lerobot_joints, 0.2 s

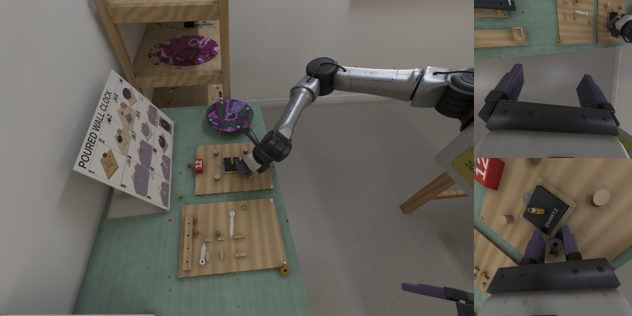R joints 74 47 -89 98 -135 78 111, 608 -304 24, 45 -27 -85, -75 -62 -20, 32. L joints 70 52 -46 128 81 -88 -129, 467 191 274, 43 -39 -81, -35 -90 25, 94. Torso joints 342. Base. Camera 719 145 659, -11 -61 -79, -98 18 1
{"right_j1.pos": 73.6, "right_j2.pos": 47.2, "right_j3.pos": -89.2, "right_j4.pos": 97.5, "right_j5.pos": -134.7, "right_j6.pos": 77.7, "right_j7.pos": 111.0, "right_grip.pos": 34, "left_j1.pos": 70.4, "left_j2.pos": 52.5, "left_j3.pos": -45.5, "left_j4.pos": 127.7, "left_j5.pos": 81.0, "left_j6.pos": -87.9, "left_j7.pos": -128.5, "left_grip.pos": 100, "t1.pos": 341.6, "forward.pos": 0.0, "left.pos": 0.0, "turn_left.pos": 0.0}

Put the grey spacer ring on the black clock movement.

{"right_j1.pos": 73.6, "right_j2.pos": 47.2, "right_j3.pos": -89.2, "right_j4.pos": 97.5, "right_j5.pos": -134.7, "right_j6.pos": 77.8, "right_j7.pos": 111.0, "right_grip.pos": 0, "left_j1.pos": 70.4, "left_j2.pos": 52.5, "left_j3.pos": -45.5, "left_j4.pos": 127.7, "left_j5.pos": 81.0, "left_j6.pos": -87.9, "left_j7.pos": -128.5, "left_grip.pos": 100, "t1.pos": 341.6, "forward.pos": -0.1, "left.pos": 0.1, "turn_left.pos": 0.0}
